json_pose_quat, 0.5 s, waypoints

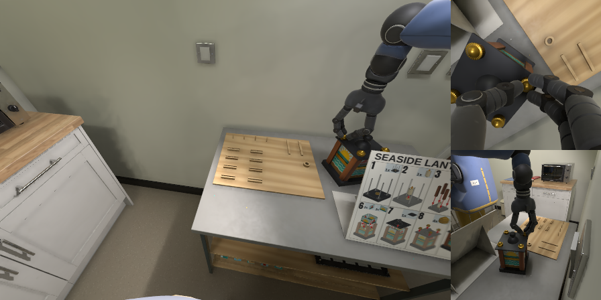R 809 -255 191, 1 -1 -100, 52 85 0, 5, tips 0 -15 175, 15 13 177, -15 13 176. Base. Camera 135 20 612, 70 24 -68, 32 -95 -1
{"arm": {"position": [0.809, -0.255, 0.191], "rotation": [0.003, 0.270, 0.963, -0.003], "gripper": 0.005, "thumb": [0.000, -0.015, 0.175], "index": [0.015, 0.013, 0.177], "middle": [-0.015, 0.013, 0.176]}, "base": [0.000, 0.000, 0.000]}

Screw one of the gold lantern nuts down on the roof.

{"arm": {"position": [0.808, -0.253, 0.188], "rotation": [0.005, 0.659, 0.752, -0.001], "gripper": 0.002, "thumb": [0.000, -0.013, 0.175], "middle": [-0.015, 0.013, 0.177]}}
